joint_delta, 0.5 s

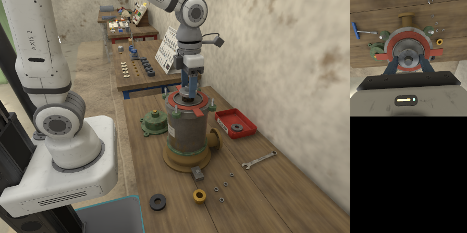R joints -1 1 120 0 59 -2, 442 5 301, 0 1 -100, 3 -100 -1, 57. Torso joints 434. Base. Camera 260 -515 582, 21 79 -58, 96 -26 -2

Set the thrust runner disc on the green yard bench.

R479478453500569521490
